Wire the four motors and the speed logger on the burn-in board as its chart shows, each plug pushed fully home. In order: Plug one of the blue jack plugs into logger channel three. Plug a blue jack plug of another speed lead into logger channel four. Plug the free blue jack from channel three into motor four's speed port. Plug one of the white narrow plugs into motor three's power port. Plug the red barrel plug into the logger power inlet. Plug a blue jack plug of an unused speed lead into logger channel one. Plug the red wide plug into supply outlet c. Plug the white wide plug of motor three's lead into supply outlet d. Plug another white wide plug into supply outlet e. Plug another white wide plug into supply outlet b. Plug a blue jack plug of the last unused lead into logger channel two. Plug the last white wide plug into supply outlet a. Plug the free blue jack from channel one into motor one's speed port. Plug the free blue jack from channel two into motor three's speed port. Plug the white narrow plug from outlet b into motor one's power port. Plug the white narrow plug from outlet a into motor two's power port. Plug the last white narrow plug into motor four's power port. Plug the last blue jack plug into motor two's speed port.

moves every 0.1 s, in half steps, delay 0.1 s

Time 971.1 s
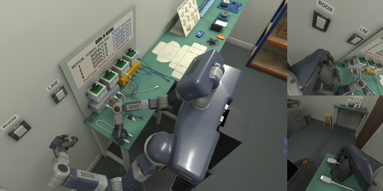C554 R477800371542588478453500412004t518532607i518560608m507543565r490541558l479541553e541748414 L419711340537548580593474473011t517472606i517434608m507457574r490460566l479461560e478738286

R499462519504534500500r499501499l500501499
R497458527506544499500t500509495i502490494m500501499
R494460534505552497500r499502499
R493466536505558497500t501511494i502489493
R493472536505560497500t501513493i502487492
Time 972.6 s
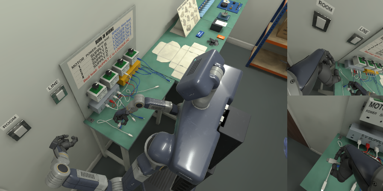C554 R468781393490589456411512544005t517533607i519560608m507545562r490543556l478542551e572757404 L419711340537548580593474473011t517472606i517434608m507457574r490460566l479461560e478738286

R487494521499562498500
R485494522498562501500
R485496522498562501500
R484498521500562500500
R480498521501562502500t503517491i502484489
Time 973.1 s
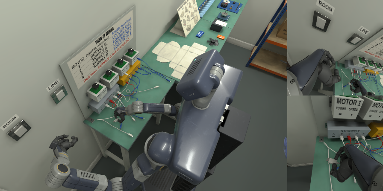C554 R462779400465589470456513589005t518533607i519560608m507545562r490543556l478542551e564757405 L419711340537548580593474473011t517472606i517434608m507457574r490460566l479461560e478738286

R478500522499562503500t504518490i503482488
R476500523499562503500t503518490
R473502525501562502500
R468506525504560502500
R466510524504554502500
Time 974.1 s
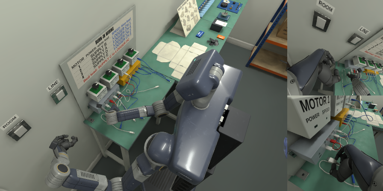C554 R446783414454587515547510588005t519532607i518560608m507545562r490543556l478542551e532743400 L419711340536548580593474473011t517472606i517434608m507457574r490460566l479461560e478738286

R498502504t500508496i501491495m500501500
hold
R503498501500500500500
Rt501508496
hold
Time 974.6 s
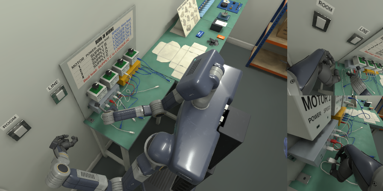C554 R444784415454587517551511585005t519532607i518560608m507546562r490543556l478542551e529741400 L420711340537548580593474473011t517472606i517434608m507457574r490460566l479461560e478738286

hold
hold
R501498502
hold
hold
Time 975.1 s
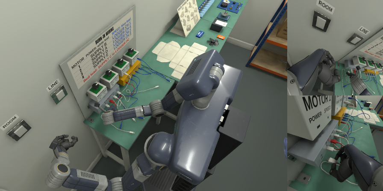C554 R444784415454587517551511585005t520532607i518560608m507546562r490543556l478542551e529741400 L419711340537548580593474473011t517472606i517434608m507457574r490460566l479461560e478738286

hold
hold
R498498504509496495500
R492498507515492489500
R491496505516492488500
R491496505516492488500
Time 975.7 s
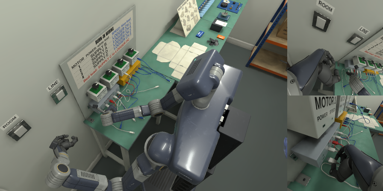C554 R442784416459588523548500588005t520532607i518560608m507546562r490543556l478542551e525738399 L419711340537548580593474473011t517472606i517434608m507457574r490460566l479461560e478738286

R494498506
R496498505
R499498505
R499498505
R499500503
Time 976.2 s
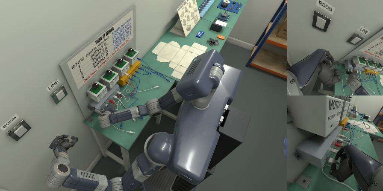C554 R440784417461589525546495589005t520532607i518559608m507546562r490543556l478542551e523736398 L419711340537548580593474473011t517472606i517434608m507457574r490460566l479461560e478738286

R498500501
R498498501
R499498503
R499498503t499510495i502490494
R499498503t500512494i503488493
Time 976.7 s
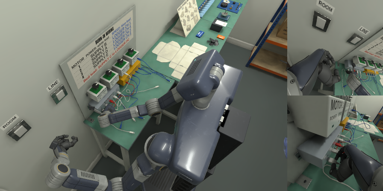C554 R440784417462589525546495589005t520532607i518560608m507546562r490543556l478542551e522735398 L420711340537548580593474473011t517472606i517434608m507457574r490460566l479461560e478738286

Rt500514493i503486492
Rt500516492i502485490
Rt501517491i501483488
Ri501482488
Rt503522487i503479484
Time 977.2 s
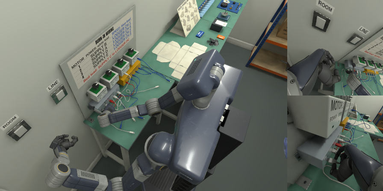C554 R440784418461589525546495588005t518533607i519560608m507546562r490543556l478542551e522735398 L420711340537548580593474473011t517472606i517434608m507457574r490460566l479461560e478738286

R501500502503500501500t502521488i504480486
R499498505502500503500t502524486i505478484
R497498506502500503500
R494498506502500503500
R491496505
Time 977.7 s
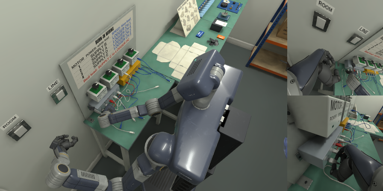C554 R439784418460588527547494588005t518533607i518560608m507546562r490543556l478542551e522735398 L420711340536548580593475473011t517472606i517434608m507457574r490460566l479461560e478738286

R488496507
R488496507
R486496508
R484496509
R484496509
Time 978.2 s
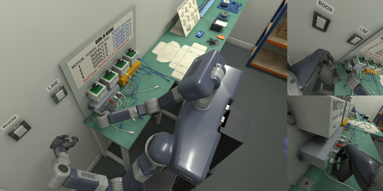C554 R438784419460588527547494588005t516533607i518560608m507546562r490543556l478542551e520733398 L420711340536548580593475473011t517472606i517434608m507457574r490460566l479461560e478738286

hold
Rt506524485
hold
hold
R498498504t504515492i503485491
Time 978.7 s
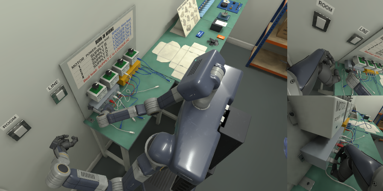C554 R437784419460587527547494588005t516533607i518560608m507546562r490543556l478542551e520733398 L420711340536548580593475473011t517472606i517434608m507457574r490460566l479461560e478738286

R501498502t500503499i500497499
Rt500499500i500501500
Rt500497500i500503500
R505492501t500496501i500504500
R509482499t500495502
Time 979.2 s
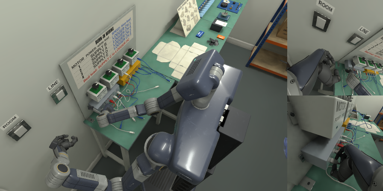C554 R437784419459587527546494588008t516530607i518562608m507546562r490543556l478542551e520733398 L419711340537548580593474473011t517472606i517434608m507457574r490460566l479461560e478738286

R516472495t500498500i499503500m500499502r500499502l500499501
R522466490t501500499m500499506r500498504l500498503
R532466484i500501499r500499503l501498506e515516510
R541470479500498500500m500500506r500499506l501499503
R539478480499484498500m500500505l500500502
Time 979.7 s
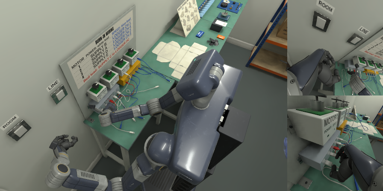C554 R444775415459587527546494589012t517528607i518566608m507544569r490541560l478540556e526739400 L419711340537548580593474473011t517472606i517434608m507457574r490460566l479461560e478738286

R534482483497466495500m500499505r500500504l500500502
R533482485495448491500r500500502
R535482484493436488500r500500502
R532484484494432485500m500500501l501500501
R527488487496430486500
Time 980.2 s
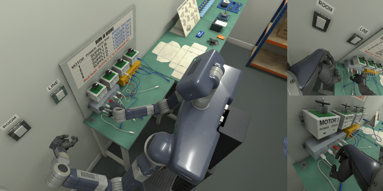C554 R452771410460591504503497600011t517528607i518566608m507543574r490541565l478540558e540748406 L420711340537548580593474473011t517472606i517434608m507457574r490460566l479461560e478738286

R525490490499430487500l500500501
R523492491501432486500l500499501
R522494494504430486500
R522496494503430489500
R525498495504430491500
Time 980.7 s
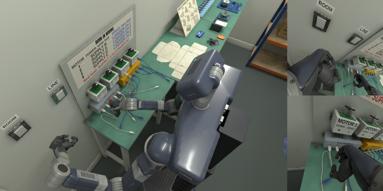C554 R458769406478596483440501580011t517528607i518566608m507544574r490541566l478539559e555754410 L419711340537548580593474473011t517472606i517434608m507457574r490460566l479461560e478738286

R526498497505430493500
R525500499506428494500
R526504501506428494500
R530508504505430497500
R533510504503430498500
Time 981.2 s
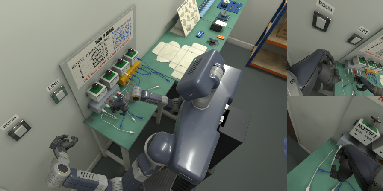C554 R466770405499598479402503519011t517528607i518566608m507544574r490541566l478539559e562755412 L419711340537548580593474473011t517472606i517434608m507457574r490460566l479461560e478738286

R535514505502428499500
R537516508498428501500e498496524
R542522513496428500500
R547528514495430499500
R552534518491432496500
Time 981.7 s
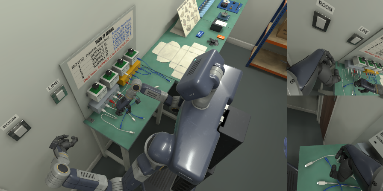C554 R476775408512598482409503459011t517528607i518566608m507544574r490541566l478539559e562755416 L419711340537548580593474473011t517472606i517434608m507457574r490460566l479461560e478738286

R557540523487432494500
R563548528483436491500
R566556531481440488500
R562558531482450485500
R554554529485460486500
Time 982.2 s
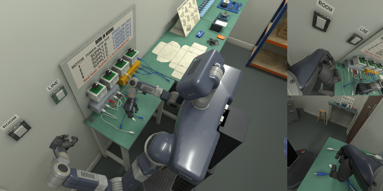C554 R495790415533592480452498412011t517528607i518566608m507544574r490541566l478539559e558751425 L419711340536548580593474473011t517472606i517434608m507457574r490460566l479461560e478738286

R543548522489468488500
R530540515492474491500
R517528509497480495500
R509518504501486497500
R504510500
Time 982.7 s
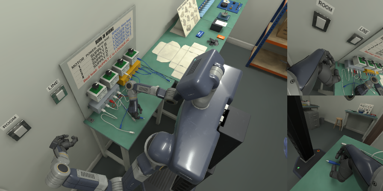C554 R502800419545588483473495404011t517528607i518566608m507544574r490541566l478539559e554749429 L419711340536548580593474473011t517472606i517434608m507457574r490460566l479461560e478738286

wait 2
R503498501
Rt500503499i500497500
R504504495t501506498i501495498m500500499
R506508490t500503500i500497500m499500500
R504508491t501506498i501494498m500500499r500500499l501500499
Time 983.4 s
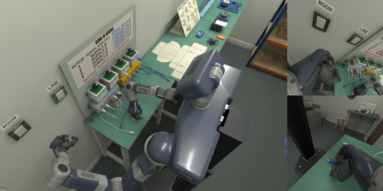C554 R502800419545588483474495404007t517531606i518563607m507544574r490541566l478539559e554749429 L419711340537548580593474473011t517472606i517434608m507457574r490460566l479461560e478738286

R503506494t500499501i500501501m500500501r500500501l501500500
R504512495t501503498i501495498m500500499r500500499
R503518498t499497501i499503501m500500501r500500501l500500501
R503516501i499502501
R501512502
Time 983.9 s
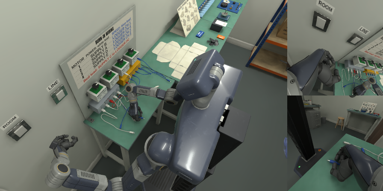C554 R503804417545588483474495404002t518534605i519559606m506543573r490541565l479539559e554749428 L419711340537548580593474473011t517472606i517434608m507457574r490460566l479461560e478738286

R503512501t500499501
R503512501501502497500
hold
R503510501r501500501
Rt500504500i500496501
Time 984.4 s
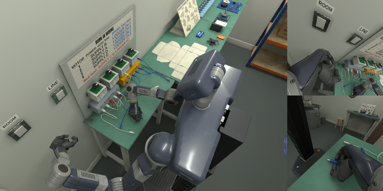C554 R502804417543589482474493404006t517532607i518562607m506543574r489540566l478539560e554749428 L420711340537548580593475473011t517472606i517434608m507457574r490460566l479461560e478738286

Rt500505500r501500500
Ri501495500
Ri501494499
Rt500500499i501494500
Rt500500498i500497498
